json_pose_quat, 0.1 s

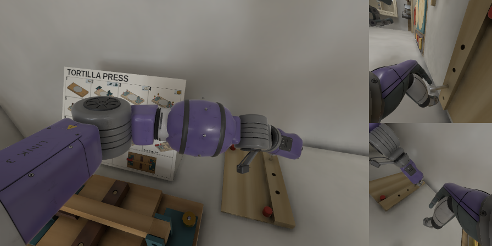R 440 -299 183, 0 0 -100, 97 26 0, 17, tips 15 24 125, 15 69 126, 6 43 74, -10 40 66. L 607 -157 75, 75 -4 -66, 7 100 1, 22, tips 15 -21 124, 16 -72 125, 6 -44 74, -10 -40 66. Base. Camera 179 22 443, 78 20 -59, 25 -97 0
{"right": {"position": [0.440, -0.299, 0.183], "rotation": [0.000, -0.610, -0.792, 0.000], "gripper": 0.017, "thumb": [0.015, 0.024, 0.125], "index": [0.015, 0.069, 0.126], "middle": [0.006, 0.043, 0.074], "ring": [-0.010, 0.040, 0.066]}, "left": {"position": [0.607, -0.157, 0.075], "rotation": [0.411, 0.031, 0.911, -0.011], "gripper": 0.022, "thumb": [0.015, -0.021, 0.124], "index": [0.016, -0.072, 0.125], "middle": [0.006, -0.044, 0.074], "ring": [-0.010, -0.040, 0.066]}, "base": [0.000, 0.000, 0.000]}

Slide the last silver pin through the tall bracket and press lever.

{"right": {"index": [0.015, 0.070, 0.126], "middle": [0.007, 0.044, 0.073]}, "left": {"position": [0.607, -0.157, 0.076], "gripper": 0.020, "thumb": [0.015, -0.024, 0.124], "index": [0.016, -0.070, 0.125], "middle": [0.006, -0.043, 0.074]}}
